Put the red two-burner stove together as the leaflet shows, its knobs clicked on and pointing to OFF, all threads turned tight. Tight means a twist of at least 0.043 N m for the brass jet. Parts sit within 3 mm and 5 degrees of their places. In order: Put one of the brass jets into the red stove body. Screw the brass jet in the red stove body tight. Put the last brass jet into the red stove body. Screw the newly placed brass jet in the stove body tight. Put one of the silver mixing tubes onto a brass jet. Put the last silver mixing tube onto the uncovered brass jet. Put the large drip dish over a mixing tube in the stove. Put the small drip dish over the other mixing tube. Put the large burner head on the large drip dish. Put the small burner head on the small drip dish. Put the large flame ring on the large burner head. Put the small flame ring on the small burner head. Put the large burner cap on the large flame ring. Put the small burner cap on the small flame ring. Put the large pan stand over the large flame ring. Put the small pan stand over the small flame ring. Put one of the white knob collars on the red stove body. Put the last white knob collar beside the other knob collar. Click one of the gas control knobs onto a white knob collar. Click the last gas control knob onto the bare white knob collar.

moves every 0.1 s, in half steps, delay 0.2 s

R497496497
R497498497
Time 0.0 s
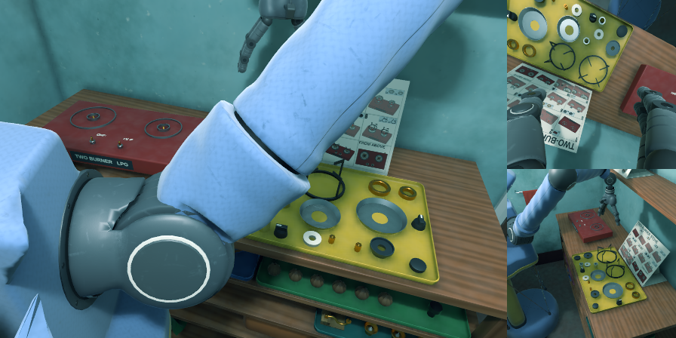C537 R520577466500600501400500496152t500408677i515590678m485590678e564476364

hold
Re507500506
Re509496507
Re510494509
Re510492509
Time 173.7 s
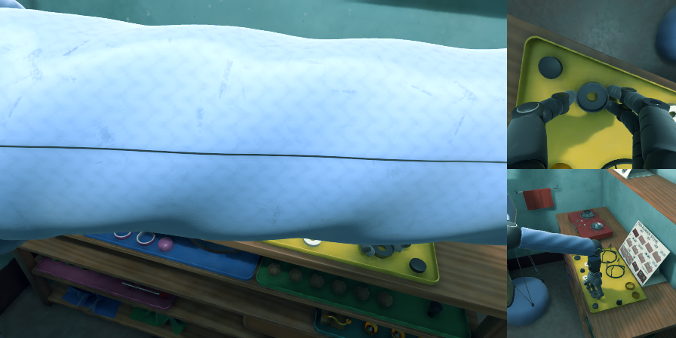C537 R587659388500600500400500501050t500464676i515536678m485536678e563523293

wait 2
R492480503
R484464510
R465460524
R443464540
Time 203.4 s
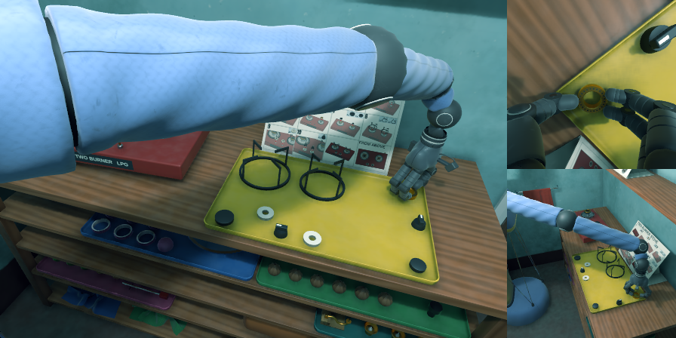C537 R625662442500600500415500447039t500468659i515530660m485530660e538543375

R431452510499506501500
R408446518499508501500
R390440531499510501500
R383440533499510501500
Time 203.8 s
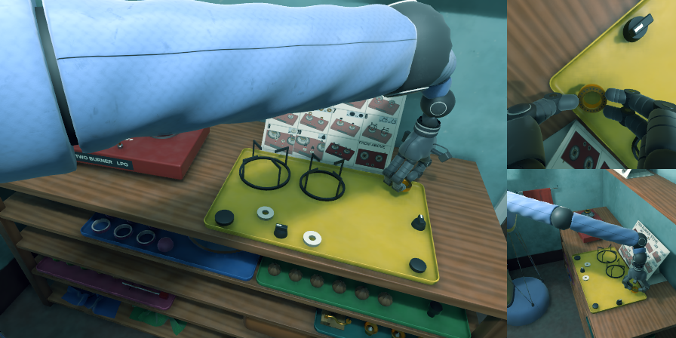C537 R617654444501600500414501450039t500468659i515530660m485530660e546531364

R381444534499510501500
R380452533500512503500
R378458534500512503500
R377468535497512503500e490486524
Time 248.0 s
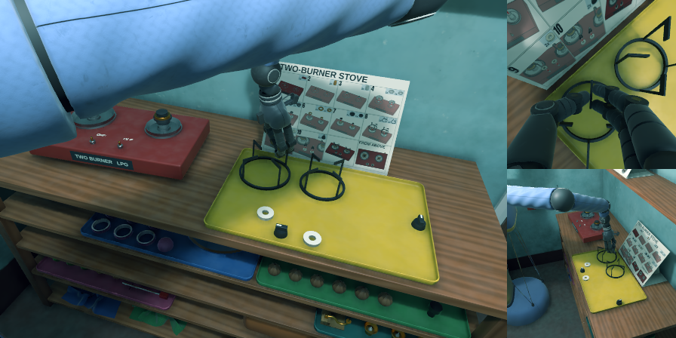C537 R529644470525596512545500411001t500487677i515510679m485510679e542511370

Rt500521488i500483491m500483491
Rt500521489i500483492
Rm500483492
hold
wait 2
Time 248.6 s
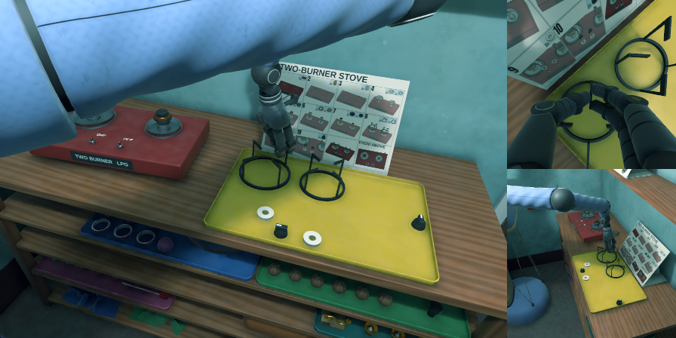C537 R529645470525596512545500411000t500488675i515508677m485509678e542511370

hold
R496494499
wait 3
R499490499
R499486499
R497482500
R496478499
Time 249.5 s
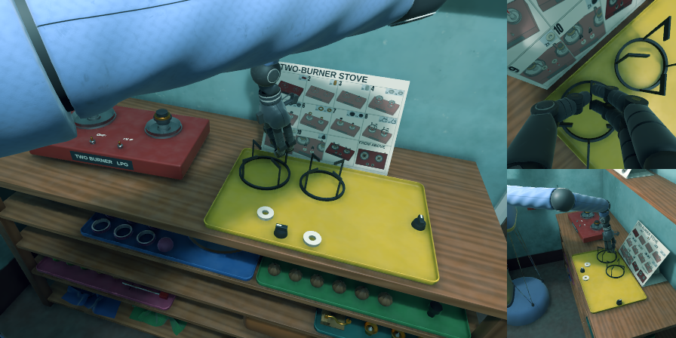C537 R529644470525596512545499411000t500488675i515508677m485509678e542511370

R497468497
R497462497
R496458499
R497458500
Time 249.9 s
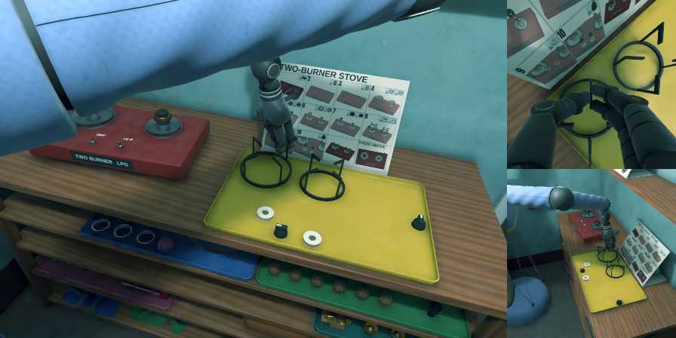C537 R529640470525596512545500411000t500488675i515508677m485509678e543509369

R497466500
R499474499e499488499
R499484499i500485493m500482491
hold
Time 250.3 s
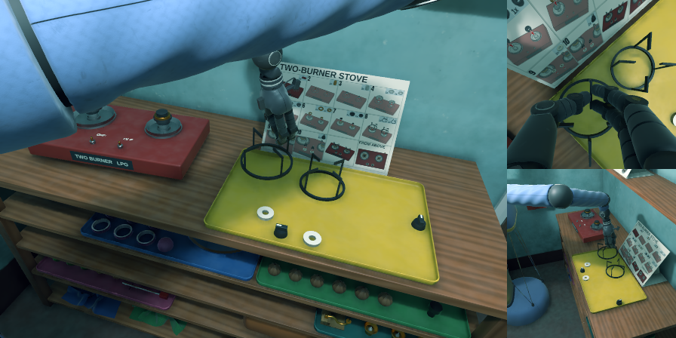C537 R529633470525596512545500411000t500488675i515508677m485509678e543505367

hold
hold
hold
hold
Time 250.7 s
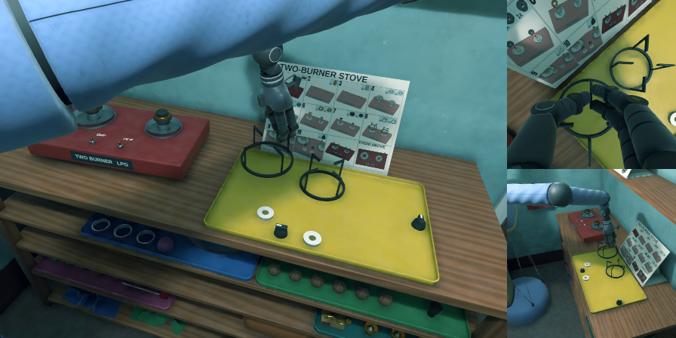C537 R529631470525596512545500411000t500488675i515508677m485509678e543503367

R494496497
hold
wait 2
R494482500
R489468503500498500500
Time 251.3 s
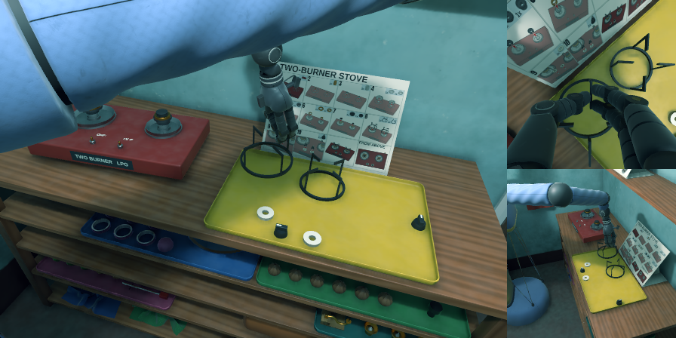C537 R529631470525596512545500411000t500488675i515508677m485509678e543504367

R469460509499492501500
R448462513499484501500
R426458523499478501500
R414456527499476501500e473476535
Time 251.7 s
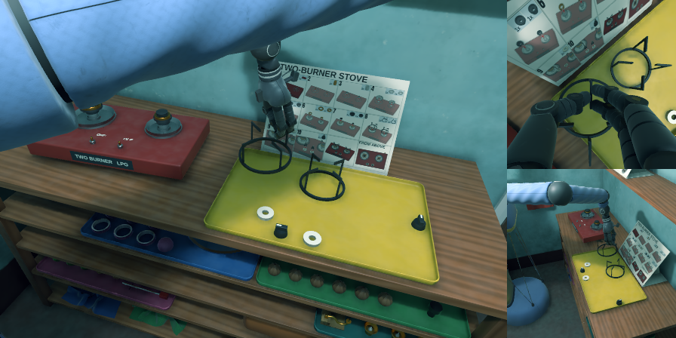C537 R526627471524596513548500412000t500488675i515508677m485509678e542501368

R402456530497474500500t500520490i500485494m500481490e467472541
R400456530497470500500e466476542
R398456528497470503500e466478540
R400458530497470503500
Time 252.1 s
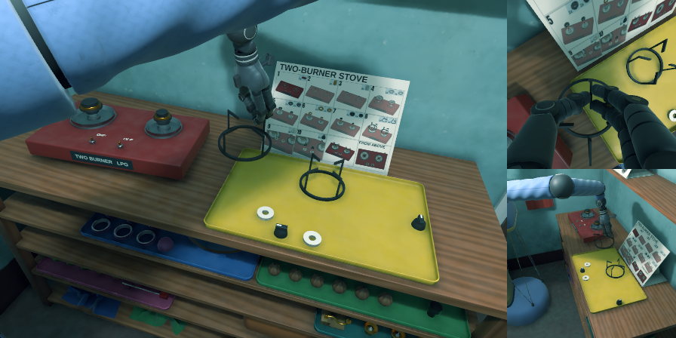C537 R508619477522596516563499422000t500488675i515508677m485509678e537495374

R398460531499470501500
R397460533499470501500
R397462530497470500500
R395466531497470500500e448480550
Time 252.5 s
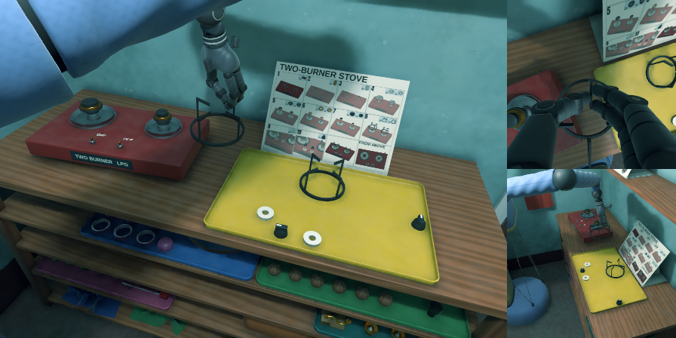C537 R486610484517597519579498438000t500488675i515508678m485509678e528490384

R394470533497470500500e445480550
R394474533499470501500e446488548
R394478530499470501500
R395482531499470501500
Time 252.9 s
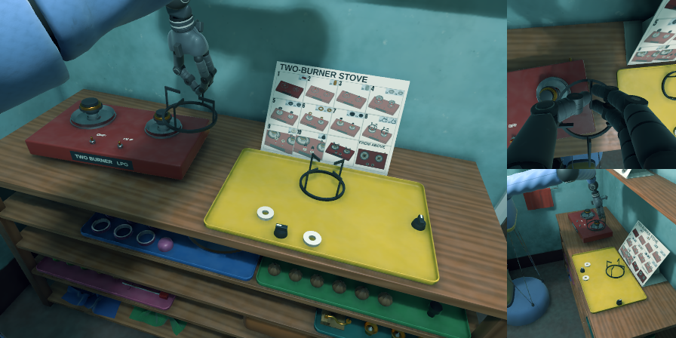C537 R464604491513597521591497458000t500488675i515508678m485509678e517485394

R393486534497468500500
R391488533497468500500
R390490534500468500500
R394492533500468500500e429498545
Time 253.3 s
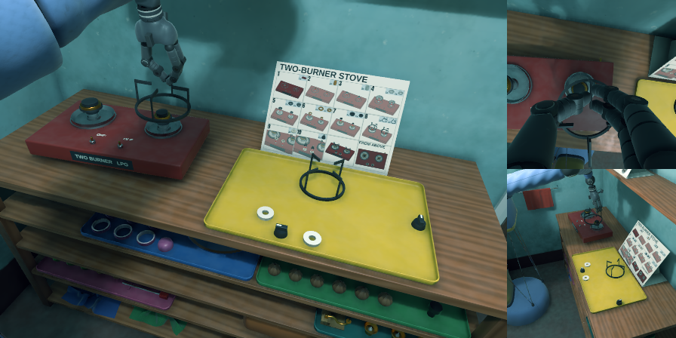C537 R441601499508597522598496480000t500488675i515508678m485509678e504483405

R393494531499468499500
R391496533499470499500
R390498534499470501500
R393500534499468501500
